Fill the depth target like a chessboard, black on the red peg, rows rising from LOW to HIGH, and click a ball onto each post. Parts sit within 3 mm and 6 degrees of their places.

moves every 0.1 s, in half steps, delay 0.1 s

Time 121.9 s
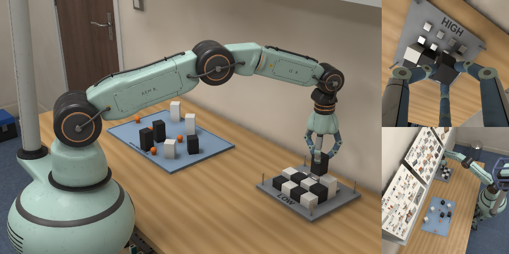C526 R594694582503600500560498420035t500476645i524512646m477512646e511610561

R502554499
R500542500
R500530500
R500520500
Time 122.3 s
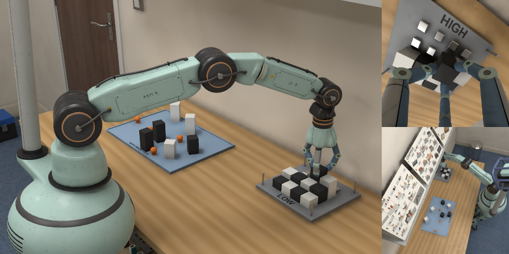C526 R594705582502600500560498420035t500476645i524512646m477512646e512615562

R500516500
R500512500
R500506500
hold
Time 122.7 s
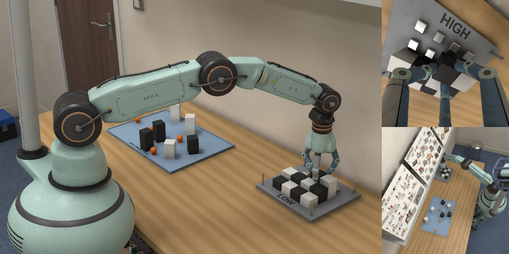C526 R594708582502600500560498420035t500476645i524513646m477512646e513617562

hold
Rt500505498i488496496m512496496
Rt500499500i499500500m501500500
Rt500498500i502501500m498501500
Rt500496500i503502500m497502500
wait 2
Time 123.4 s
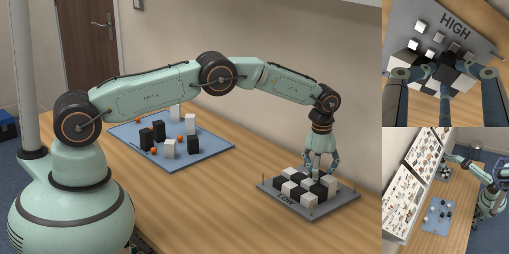C526 R594708582503600500560498420042t500473645i527514646m474514646e513617562

Rt500498500m499501500
hold
R500488500t500496501i502502500m497502500
R498468501t500496501m497503500
R484448508500496500500t500496501i502502500
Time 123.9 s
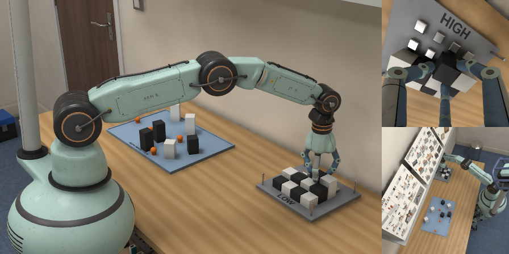C526 R594706582503600500560498420048t500469646i529516646m472515646e512614562

R461436521500490500500
R436438534500486500500
R415456544499484503500
R404476550499482503500
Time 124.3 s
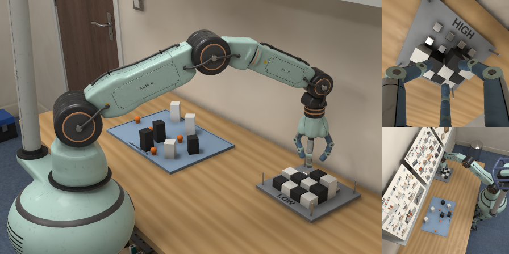C526 R584694588503600500566498425053t500466646i530517646m470517646e504594565

R401490551499480503500
R401498551499480503500
R401502551499482503500
R401502551499482503500
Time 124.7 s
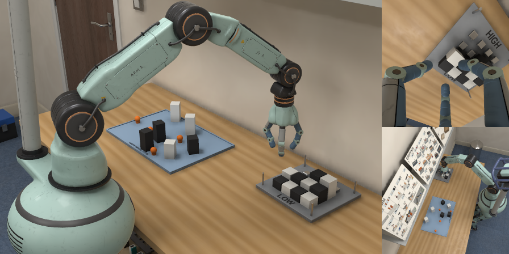C526 R562692599502600500576498435053t500466646i530517646m470517646e492580571

R401502551501482502500
R401504551501482502500
R401504551499482503500
R401502551499482503500
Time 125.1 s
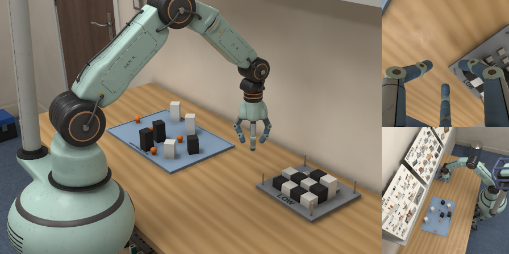C526 R540693610502600500584498446053t500466646i530517646m470517646e481572576

R402502551501482502500
R402504551501482502500
R400504550499480503500
R402502551499480503500
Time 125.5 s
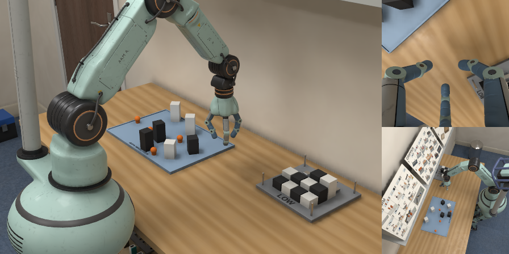C526 R518693622502600500591499459053t500466646i530517646m470517646e471567582

R401504551501482502500
R401506551501482502500
R402510551501482502500
R407512551501482502500
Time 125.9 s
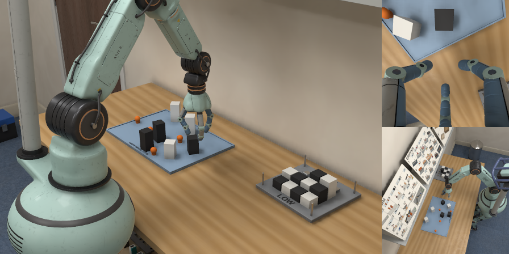C526 R496694633501600500596499472053t500466646i530517646m470517646e461565588

R409514547501484502500
R426514539501488502500
R450512525
R473508513
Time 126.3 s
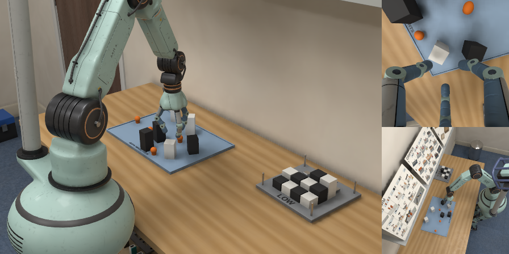C526 R478697642501600500598499483053t500466646i530517646m470517646e455566593

R489502505
hold
hold
hold
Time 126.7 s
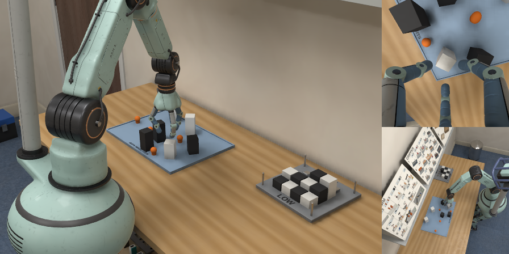C526 R476698644500600500598500483053t500466646i530517646m470517646e454567594

R500514500
R501530502
R501540502
R500542500
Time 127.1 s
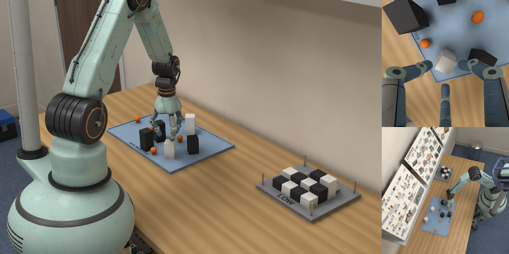C526 R476703644500600500598500483053t500466646i530517646m470517646e456570597

R500536500
R500526500
R500512500
hold
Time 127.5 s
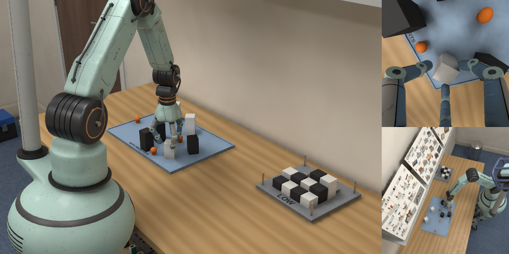C526 R476709644500600500598500483053t500466646i530517646m470517646e457573600

hold
Rt500504500i495498500m504498500
Ri492496500m508495500
Rt500504500i496498500m503498500
Rt500504500i496498500m503498500
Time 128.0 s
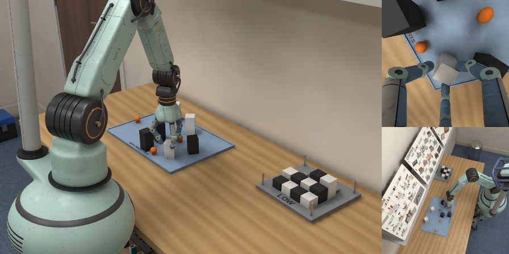C526 R476709644500600500598500483043t500470646i525515646m474514646e457573600

Rt500504500i501501500m499501500
Rt500501500i499500500m500501500
Rt500502499i494497498m506497498
Rt500508497i486492495m514492495
Rt500514494i479488490m521488490
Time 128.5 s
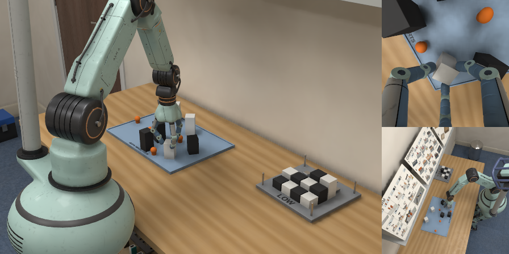C526 R476709644500600500598500483039t500474646i524513646m475514646e457573600

Rt500514494i479489489m521489490
R500498500i479490490
R500480500m521491490
R504460498
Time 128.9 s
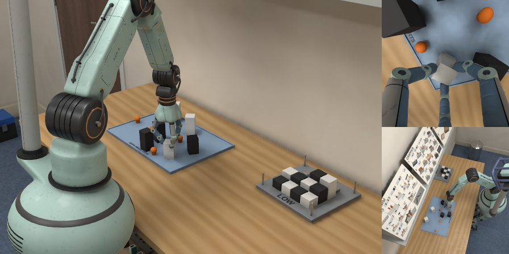C526 R476709644500600500598500483036t500476645i523512646m476512645e457572599

R520436490500504500500
R539422480500510500500
R561430470500516500500
R582448462500518500500
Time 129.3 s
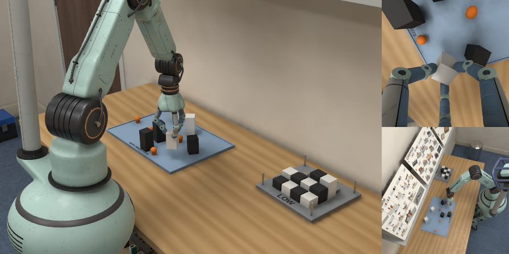C526 R482694641500600501597500478036t500476645i523512646m476512645e457564589

R591468457500518500500
R594482456498520501500
R597490457498520501500
R597496457500520500500
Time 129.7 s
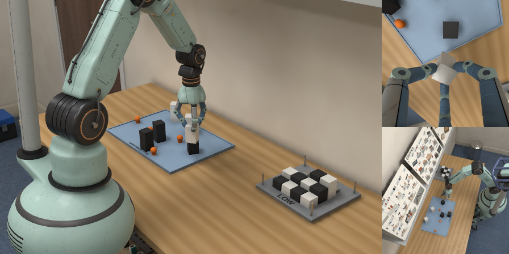C526 R502688631499600501593501464036t500476645i523512646m476512645e464564582

R598498454499520498500
R598498454499520498500
R596498455499518498500
R596500455499518498500t500512495i479492490
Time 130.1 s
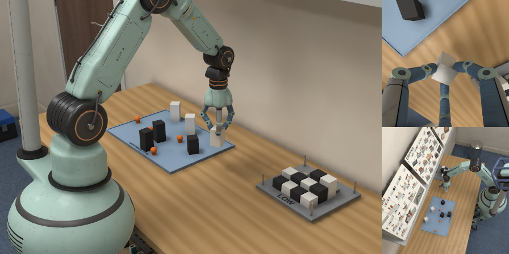C526 R526687620500600501586501449036t500476645i523512646m476512645e475568578

R596498455500520500500
R598498454500520500500
R598500454499518498500
R597500457499520498500
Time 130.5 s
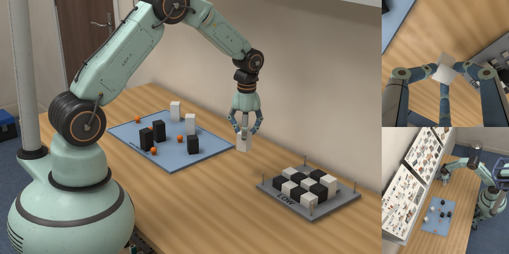C526 R545687611499600501578501438036t500476645i523512646m476512645e486575574

R597500457499520498500
R596500455499518498500
R596504455500518500500m522492490
R596508455500520500500
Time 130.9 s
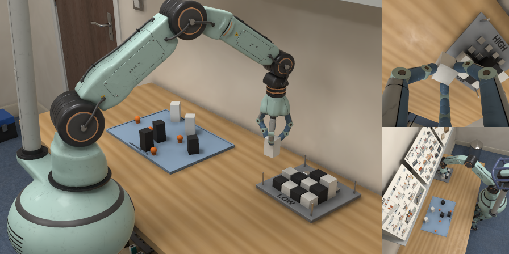C526 R566687601499600500568501427036t500476645i523512646m476512645e497586570

R592512457499518498500
R582514462499516498500
R560512473
R537510484
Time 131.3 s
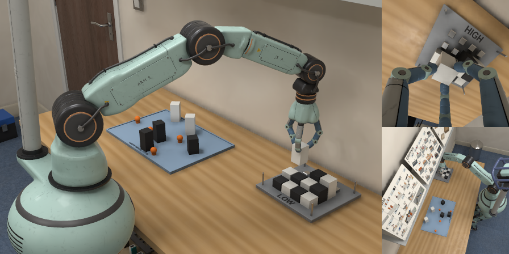C526 R585689592499600500558501419035t500476645i523512646m476512645e507603566

R517504494
hold
R500498500
hold
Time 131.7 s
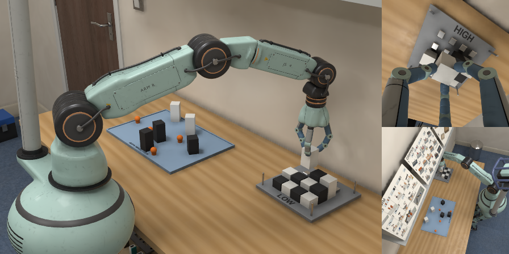C526 R588690591499600500558501419035t500476645i523512646m476512645e508605565

R500504500
R500520500499500498500
R500540500
R500558500499500498500
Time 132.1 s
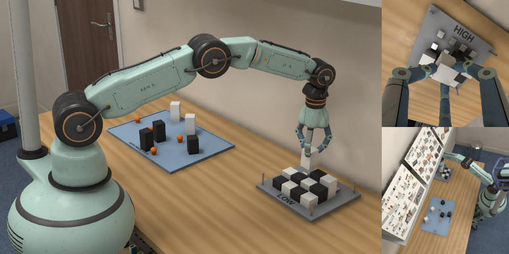C526 R588693590500600500558500419035t500476645i523512646m476512645e509607566

R500564500
R498552501
R500532500
R500520500t500511496i478492490m523492490
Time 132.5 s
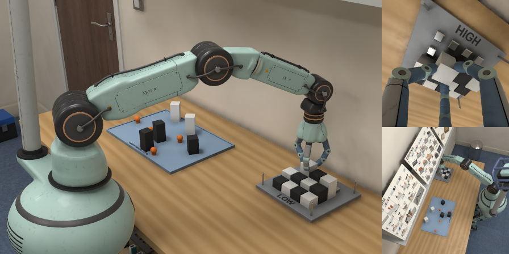C526 R588705590500600499558499419035t500476645i523512646m476512645e510612566

R500516500
R500510500
hold
R500502500
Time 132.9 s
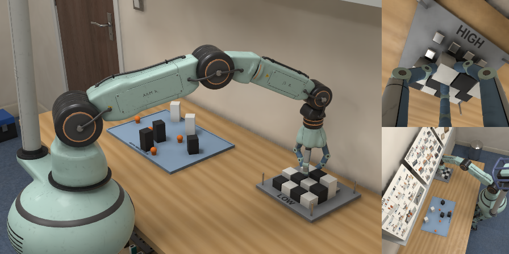C526 R588708591501600500558499419035t500476645i523512646m476513645e511614566

hold
Rt500508497i483494493m517494493
Rt500503499i494498498m506498498
Rt500499500i501500500m499500500
Rt500497500i502501500m498501500
Rt500497500i502502500m498502500
hold
Ri501501500m499501500
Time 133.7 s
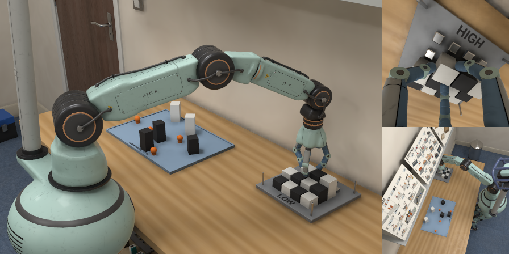C526 R588708590501600500558499419043t500472645i526515646m473515646e511614566

Rt500498500
R498496501t500495501i503502500m497502500
R496480502t500494501
R492462506500502500500i503502500
R469454522500506500500t500497501i502502501m499501501
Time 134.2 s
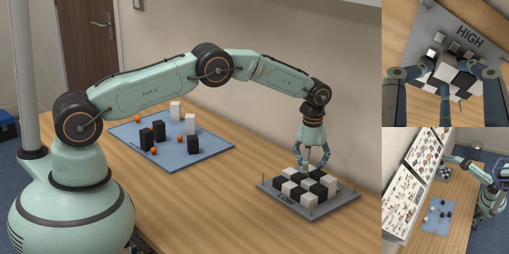C526 R587704591501600500558499418051t500467646i529516646m470516646e510610567

R441456538500508500500
R421470552500510500500
R411486560498512501500
R408492561499514503500
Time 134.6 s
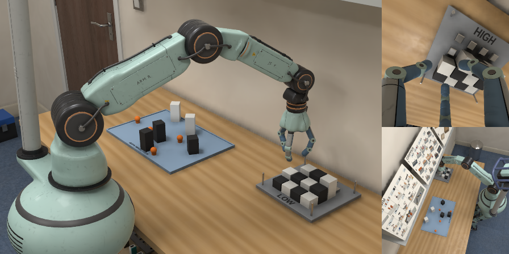C526 R572697602501600499551499414054t500465647i531518647m470517647e500594572

R406494562501514502500
R406496562501512502500
R408496561501512502500
R408494561500512500500
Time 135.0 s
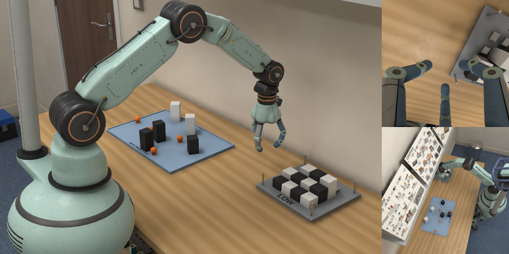C526 R551696616501600500543500410054t500465647i531518647m470517647e490583579

R408494561498512501500
R408496561499512503500
R410496562501512502500
R408496561501512502500
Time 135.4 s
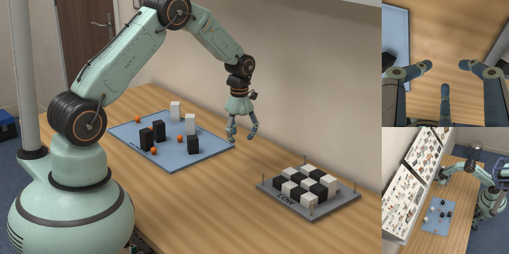C526 R531695629501600499534499406054t500465647i531518647m470517647e479577586

R408498561501512502500
R408502561501512502500
R408504561500512500500
R411510560500512500500
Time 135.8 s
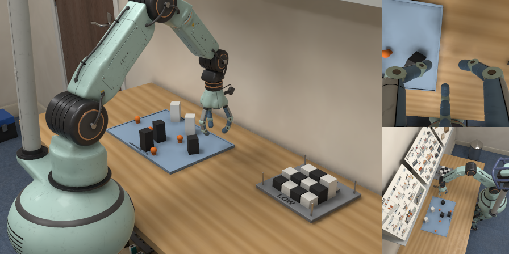C526 R510695643501600500525499403054t500465647i531518647m470517647e470574592

R422512554501510502500
R443512539501506502500
R465508524
R485504510
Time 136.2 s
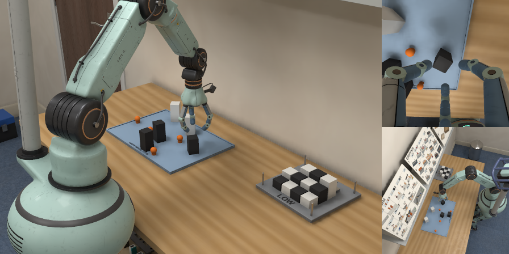C526 R497698652500600500520500402054t500465647i531518647m470517647e464575598

R495502503
hold
hold
R501514497
R500528496502500499500
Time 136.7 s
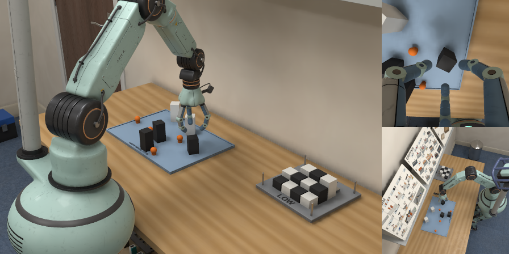C526 R496698652500600500520500402054t500465647i531518647m470517647e464576598

R499540498
R500542500
R500536500
R500526500
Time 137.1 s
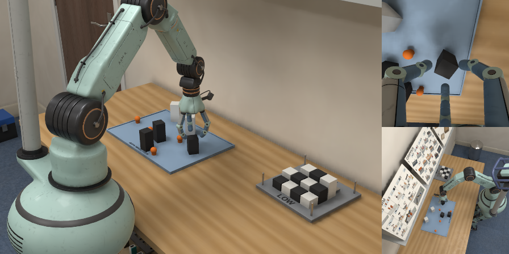C526 R496707652500600500520500402054t500465647i531518647m470517647e466580601

R500512500
hold
hold
Rt500505500i495497500m505498500
hold
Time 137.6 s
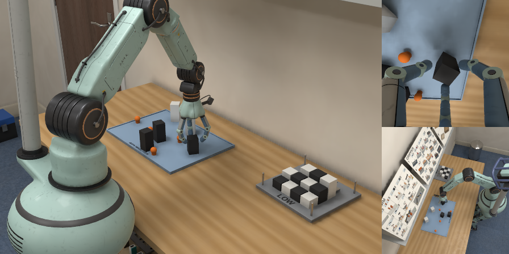C526 R496709652500600501520501402054t500465647i530518647m470517647e466581602

Rt500505500i495497500m505497500
Rt500505500i495497500m505497500
Rt500501499i498499499m502499499
Rt500506497i491495496m509495496
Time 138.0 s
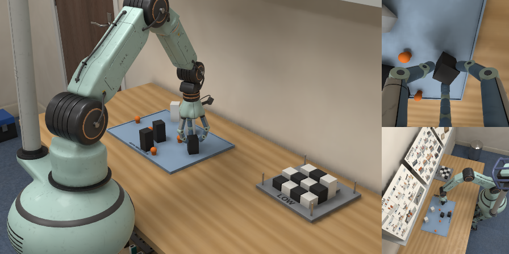C526 R496709652500600501520501402041t500472646i525514647m475514647e466581602

Rt500511495i483491492m516491492
Rt500515494i478489489m521489489
R500498500t500513495m521490490
R500480500
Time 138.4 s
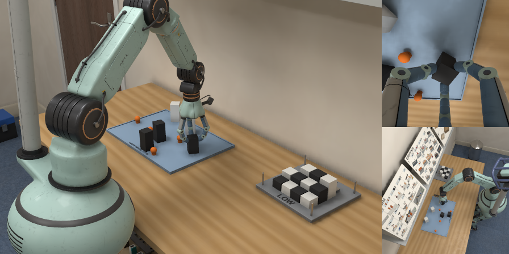C526 R496709652500600501520501402035t500476644i524512645m476512645e466581602

R504458498
R519434488500496500500
R538422477500494500500
R558432464500490500500
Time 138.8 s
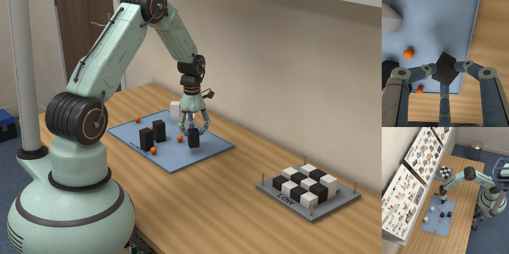C526 R499698650501600501522501402035t500476644i524512645m476512645e465574595

R575450454498488501500
R585468447498488501500
R589480445500488500500
R591490444500488500500
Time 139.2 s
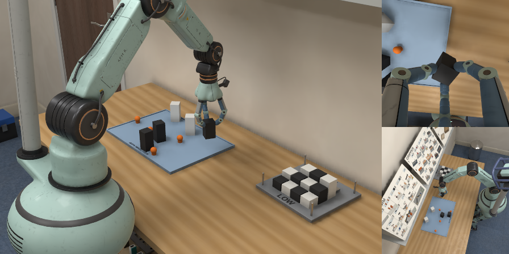C526 R516688640500600501530501405035t500476644i524512645m476512645e472571587

R591496444500486500500m521492491
R593498445500486500500
R593498445500488500500
R592498443499488498500
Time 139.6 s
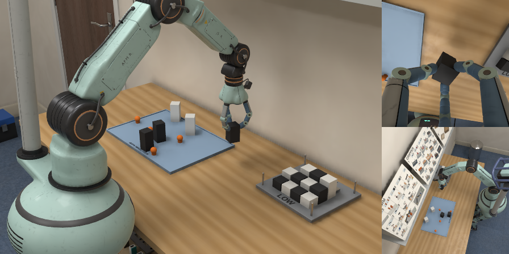C526 R536687627500600501540501408035t500476644i524512645m477512645e481576581

R594498442499486498500
R591500444500486500500
R592500443500488500500
R592504443499488498500
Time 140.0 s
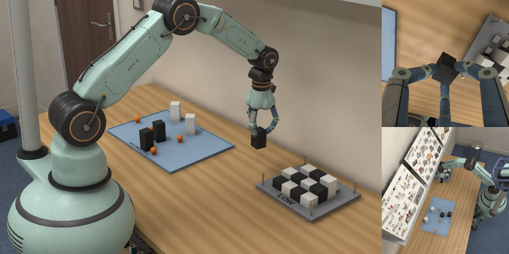C526 R556687615499600501549501413035t500476644i524512645m477512645e492583576

R591508446499488498500i478491490
R586510448500488500500
R579514452500490500500
R558512464499494498500
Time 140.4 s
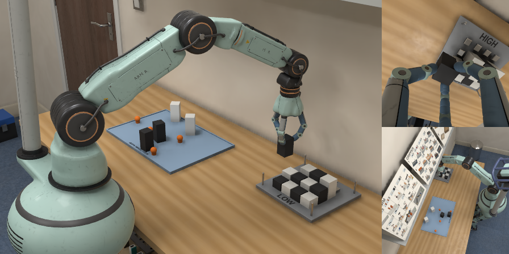C526 R576689603499600501557501418035t500476644i524512645m476512645e503597571

R534508479
R513504491
R504502498
hold
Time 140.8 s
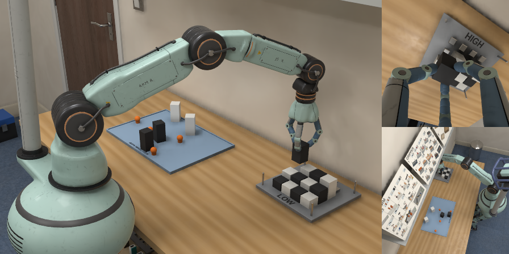C526 R583690599499600500558500419035t500476644i524512645m476512645e505601569

hold
R500520500502498499500
R500542500i478492490m522492490
R500560500502500499500
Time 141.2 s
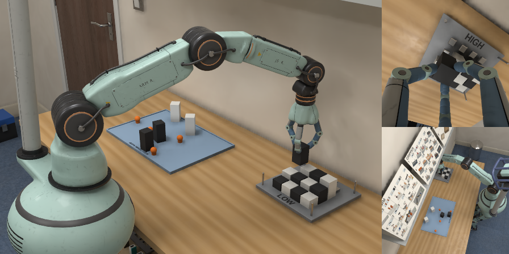C526 R583695599500600501559501419035t500476644i524513645m476512645e506603570

R500564500
R500552500
R500532500
R498522501
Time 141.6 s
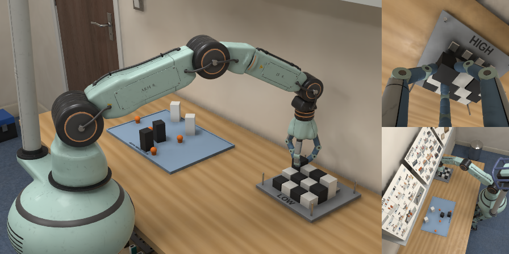C526 R583706599500600501558501419035t500477644i523513645m476513645e508608570

R500516500
R500508500
R500504500
hold
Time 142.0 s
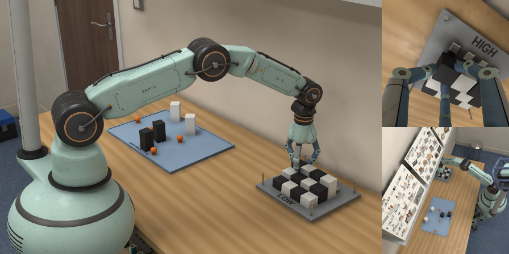C526 R583708599500600501558501419035t500477644i523513645m476513645e508610570

hold
Rt500505498i488496496m512496496
Rt500499500i499500500m501500500
Rt500498500i502501500m498501500
Rt500497500i503502500m497502500
hold
Ri501501500m499501500
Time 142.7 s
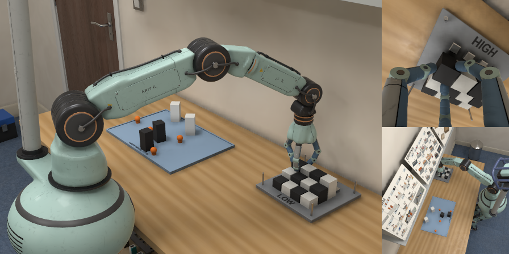C526 R583708599500600501558501419042t500473644i527515646m473514646e508610570

R500488500
R500468500
R496444504500498500500t500498501
R486420512500496500500t500496502i501501501m499501501
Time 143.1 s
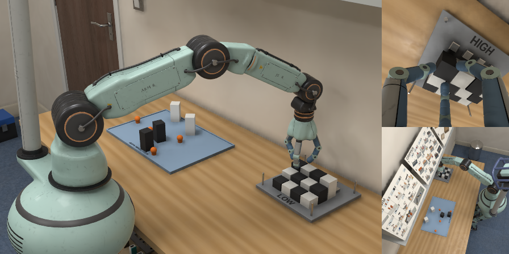C526 R582702599500600501559501419043t500472645i527515646m473514646e507605570

R466418526500490500500t500501502i497499501m503499501
R443436546500482500500
R426460561500478500500t500504500i495498500m504498500
R417480568501478502500i496498499m504498499
